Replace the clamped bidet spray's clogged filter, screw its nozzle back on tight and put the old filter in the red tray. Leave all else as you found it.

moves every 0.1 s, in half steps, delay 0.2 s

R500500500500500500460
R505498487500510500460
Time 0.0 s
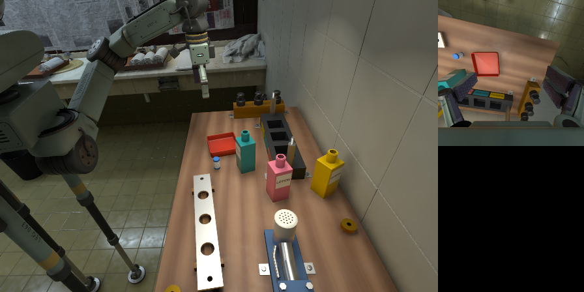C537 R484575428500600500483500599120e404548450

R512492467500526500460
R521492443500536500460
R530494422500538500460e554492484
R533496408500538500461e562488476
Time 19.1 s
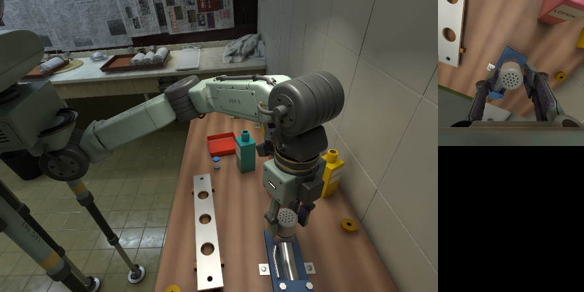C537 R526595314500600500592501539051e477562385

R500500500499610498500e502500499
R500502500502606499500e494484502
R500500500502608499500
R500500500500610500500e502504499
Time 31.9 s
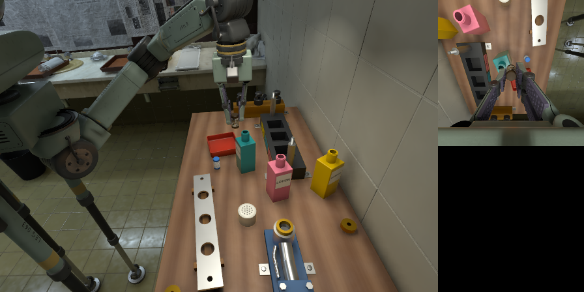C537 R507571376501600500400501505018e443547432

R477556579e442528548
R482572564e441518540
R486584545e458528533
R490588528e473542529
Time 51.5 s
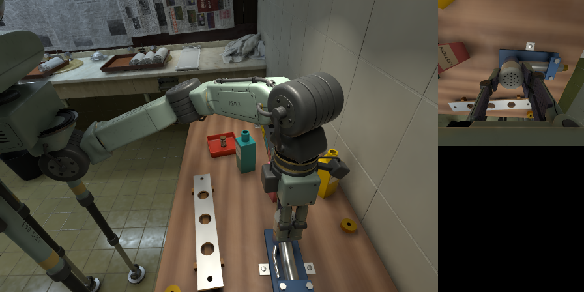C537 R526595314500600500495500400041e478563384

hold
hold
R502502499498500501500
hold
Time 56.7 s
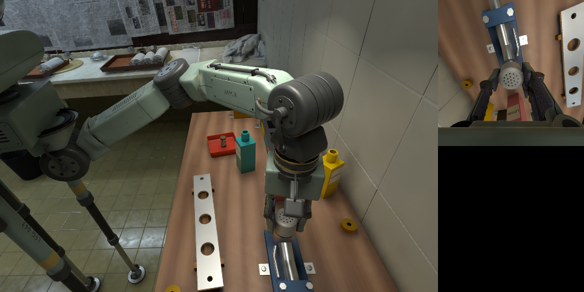C537 R526595314500600500405500532041e474552385

R500500500500602500500
R500500500500600500500e504514500
R500500500500602500500
R500500500500600500500e504514500
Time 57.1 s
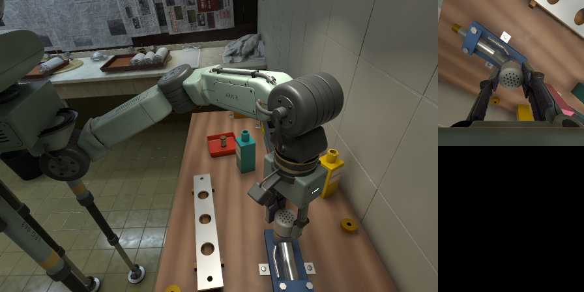C537 R526595314500600500453500588041e475556385

R500500500500600500500
R500500500500602500500e504512500
R500500500500602500500
R500500500500602500500e504510498
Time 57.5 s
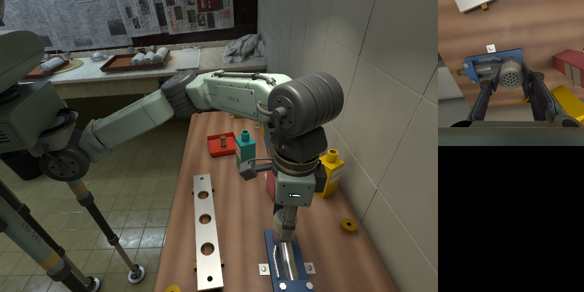C537 R526595314500600500528500596041e476559385

R501500502500602500500
R501500502500598500500
R501500502500600500500e504508498
R500500500500602500500
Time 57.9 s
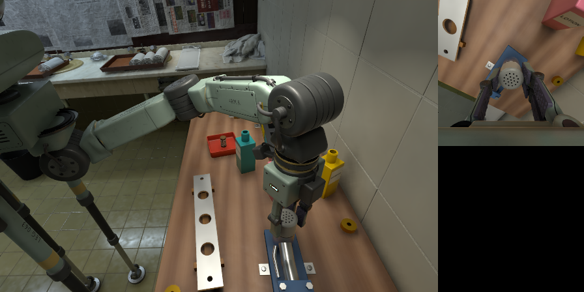C537 R526595314500600500587500549041e477562385

R500500500500602500500e494488502
R501500502500602500500e494484502
R501500502500600500500
R501500502500600500500e504510498
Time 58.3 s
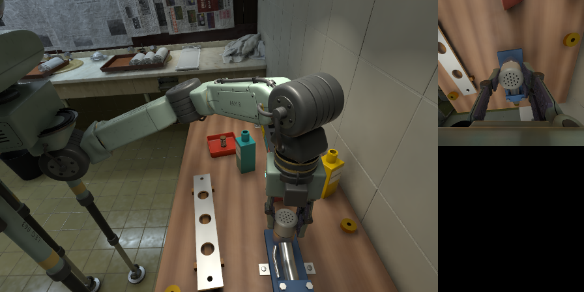C537 R526596314500600500597500475041e477562385

R500500500500602500500
R500500500500602500500e498494501
R500500500500602500500e493482505
R501500502500600500500
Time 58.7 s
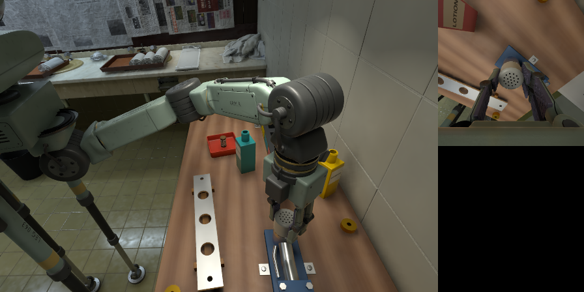C537 R526596314500600500553500415041e478564384

R501500502500600500500e502506499
R500500500500592500500
R500500500500558500500
hold
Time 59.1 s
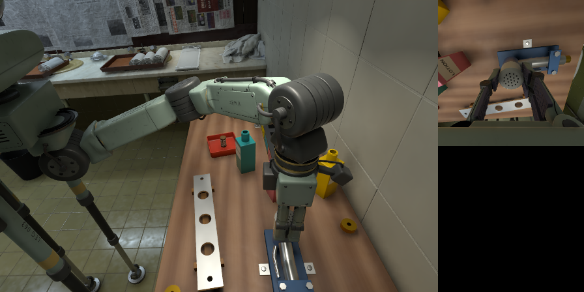C537 R526596314500600500478500402041e478563385

R500500500500504500500
hold
hold
R500500500500498500510
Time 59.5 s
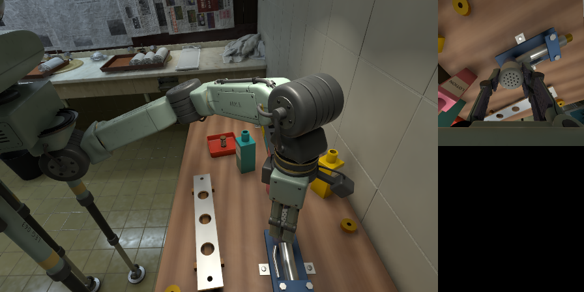C537 R526596314500600500453500412041e478564384

hold
hold
hold
R500500500500494500500
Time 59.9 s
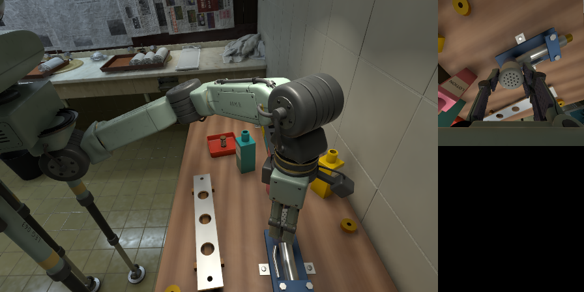C537 R526596314500600500454500411048e478564384

R500500500500458500500e495492504
R500500500500418500500
R500500500500400500500e496488502
R500500500500396500500
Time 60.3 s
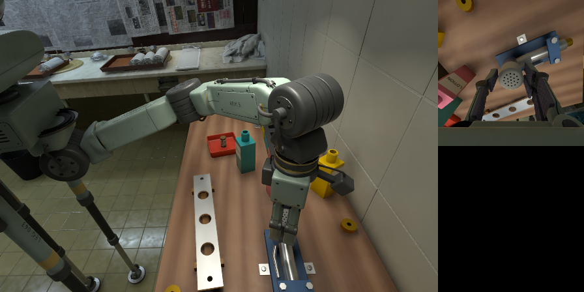C537 R526596314500600500460500408051e478563385

R500500500500398500500e494486502
R500500500500396500500
R501498502500396500500e494486502
R500500500500398500500
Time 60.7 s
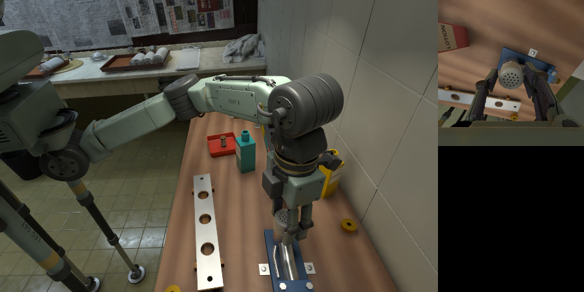C537 R526596314500600500532500405051e477560385

R500500500500396500500e493484503
R499500498500400500500
R500500500500398500500e494484501
R500500500500398500500
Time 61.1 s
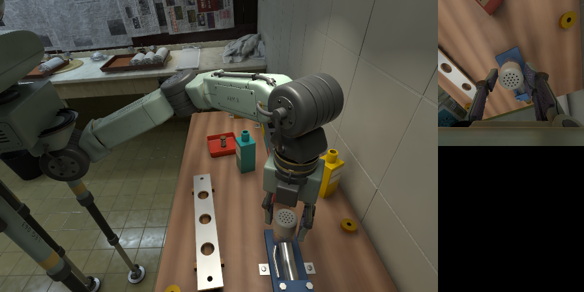C537 R526596314500600500594500465051e476557385

R500500500500398500500e492484501
R500500500500398500500
R500498500500396500500e491480499
R500500500500396500500
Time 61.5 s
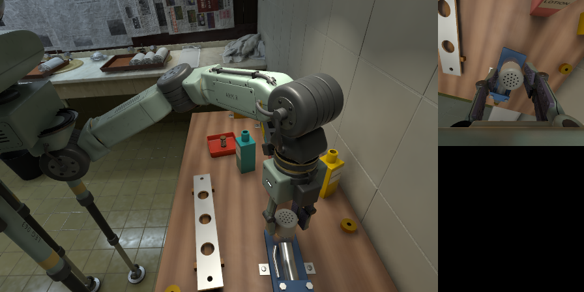C537 R526596314500600500591500541051e474554385

R500500500500398500500e499502503
R500500500500398500500
R500500500500396500500
R499498498500398500500e501504502
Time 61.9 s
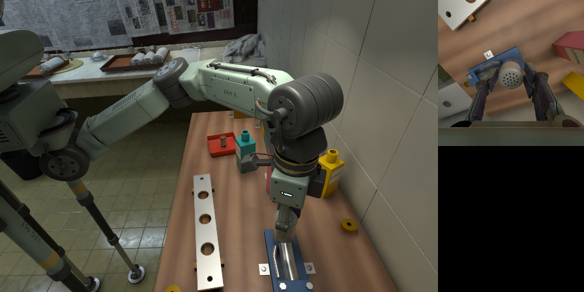C537 R526596314500600500544500590051e473552385

R500500500500398500500
R502502499500398500500
R500500500500398500500e500502500
R500500500500398500500
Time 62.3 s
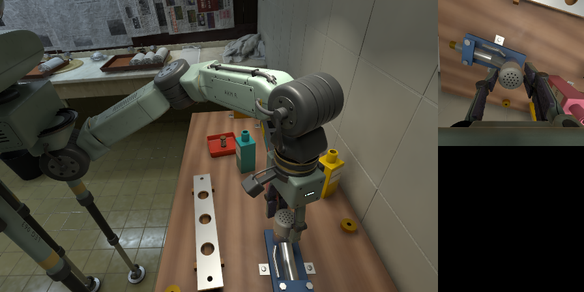C537 R526596314500600500459500591051e473552385

R501500502500398500500
R500498500500396500500e491482499
R500500500500396500500
R500500500500406500500
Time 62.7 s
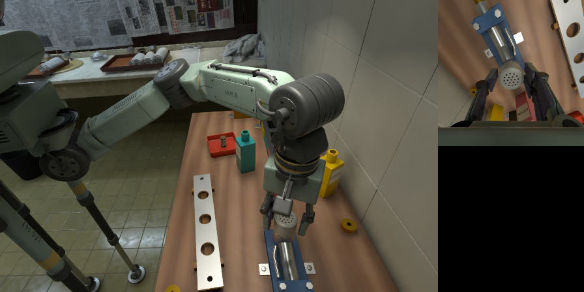C537 R526596314500600500407500536051e473551385

R500500500500442500500e493486499
hold
hold
R500502500500500500480
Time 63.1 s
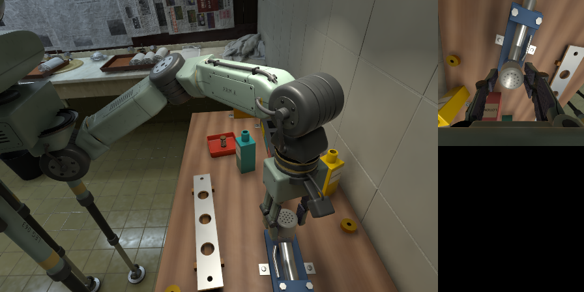C537 R526596314500600500403500475051e471548384

hold
R500500500
hold
hold
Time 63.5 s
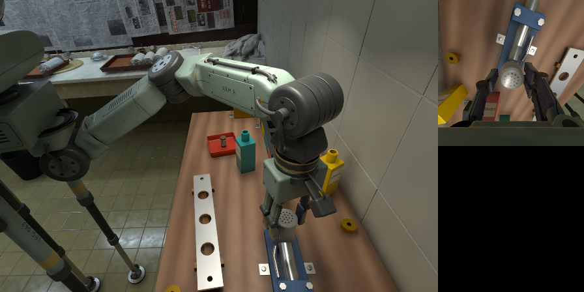C537 R526596314500600500404500471048e471548384

hold
hold
hold
R500500500500508500500
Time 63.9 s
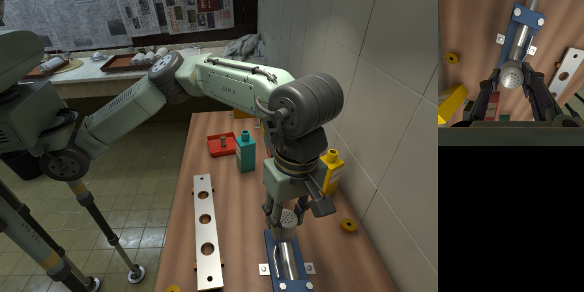C537 R526596314500600500404500471041e471548384

R500500500500546500500
R500500500500586500500e508516503
R500500500500606500500
R500500500500608500500e508518503
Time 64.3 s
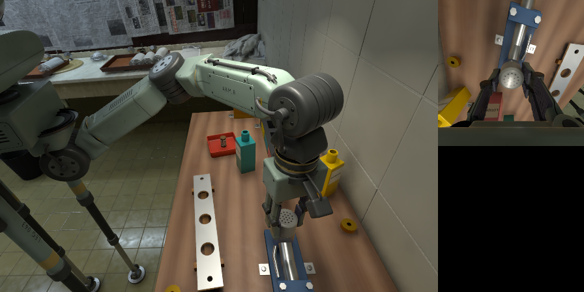C537 R526596314500600500401500485040e472549385

R500500500500606500500
R500500500500606500500e507518501
R500500500500608500500
R498500501500608500500e507516501
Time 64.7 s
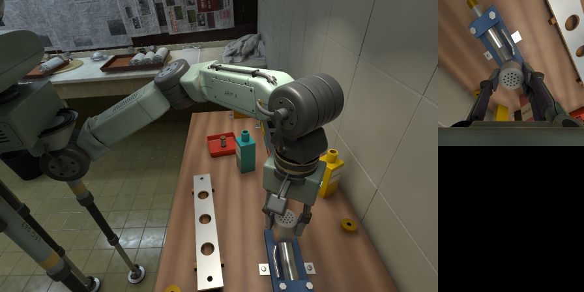C537 R526596314500600500421500562040e474553385

R498500501500608500500
R498500501500610500500e505516502
R498500501500610500500
R499500503500606500500e505514502
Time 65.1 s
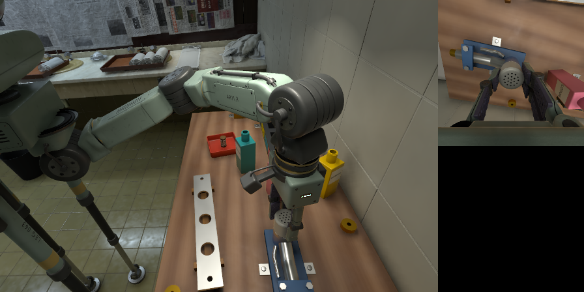C537 R526596314500600500491500600040e475557385

R501500502500610500500
R501500502500608500500e504512500
R501500502500608500500
R501500502500608500500e504510498
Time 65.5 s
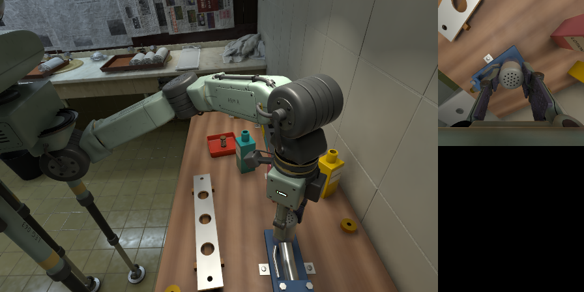C537 R526596314500600500559500580040e477560385

R501500502500608500500
R501500502500606500500e504510498
R501500502500608500500e500496500
R501500502500608500500e496486502
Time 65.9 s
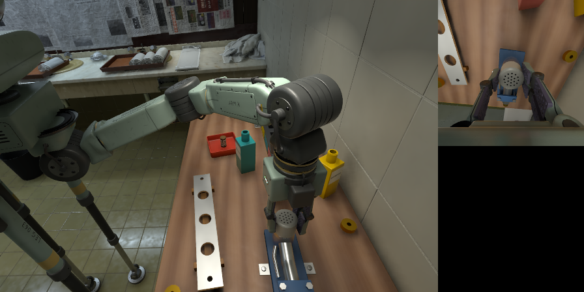C537 R526596314500600500600500500040e478563385

R501500502500608500500
R503500501500608500500e502506499
R503500501500610500500
R502500499500606500500e499494498
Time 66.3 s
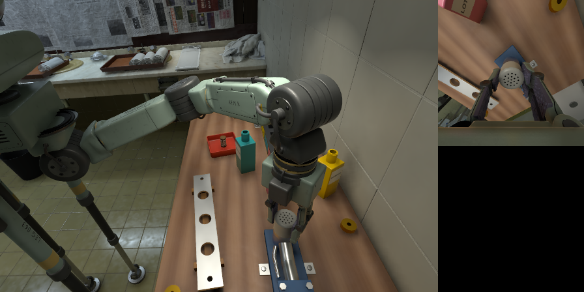C537 R526596314500600500568500427040e478563385

R502500499500608500500e494484501
R502500499500608500500
R502500499500610500500e503506497
R498500501500608500500
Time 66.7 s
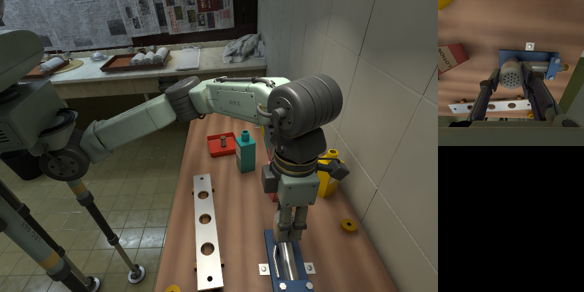C537 R526596314500600500493500400041e477562385

R496500502500570500500
R498500501499532498500
R498500501
hold
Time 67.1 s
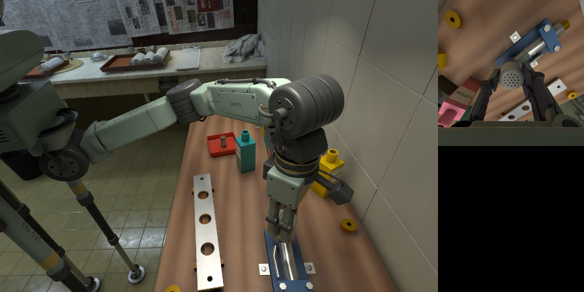C537 R526596314500600500435500424041e478564384

R498500501500510500515
hold
hold
hold
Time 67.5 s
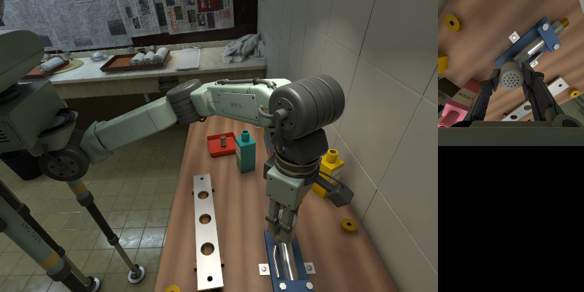C537 R526596314500600500433500426041e478564384

hold
hold
R500498500
R500484500
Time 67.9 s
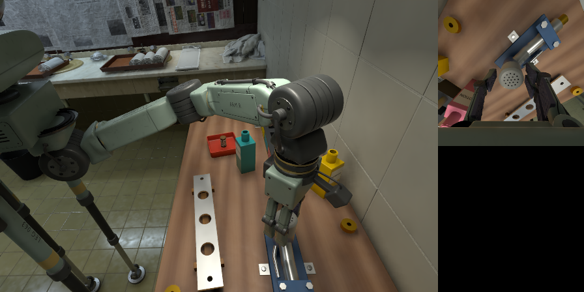C537 R526596314500600500430500428056e478564385

R500464500
R500442500e489466485
R500430500e488458477
R499422498e488462471
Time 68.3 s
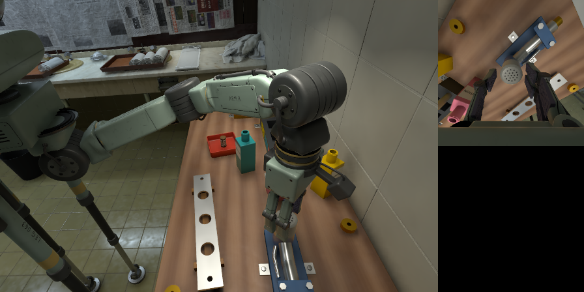C537 R526591314500600500430500428056e478562383

R500426500e487462469
R500446500e488468477
R500464500e489476485
R500484500
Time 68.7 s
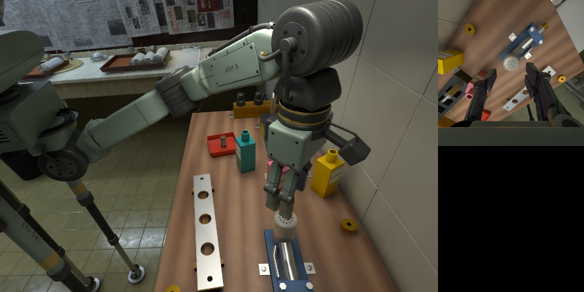C537 R526574314500600500430500428056e475553377

hold
R500500500
hold
hold
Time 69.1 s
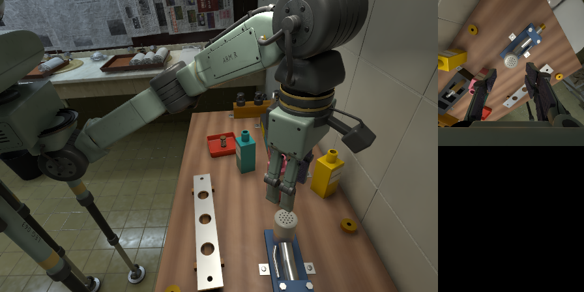C537 R526571314500600500430500428056e474550375

hold
hold
hold
hold
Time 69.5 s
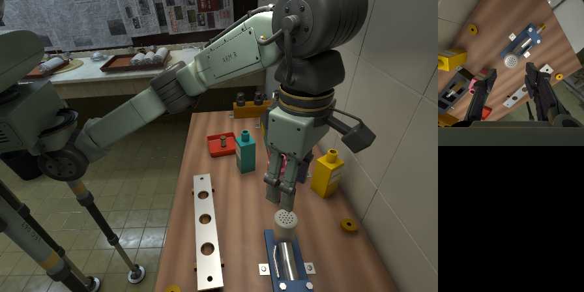C537 R526571314500600500430500428056e474550375

hold
hold
hold
hold
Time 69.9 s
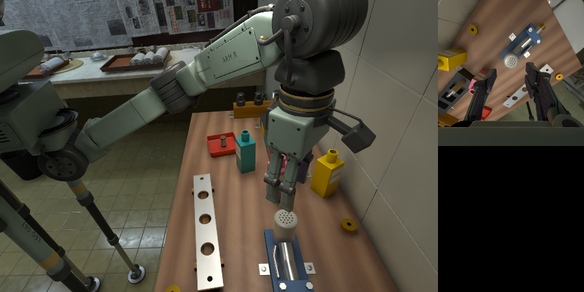C537 R526571314500600500430500428056e474550375

done
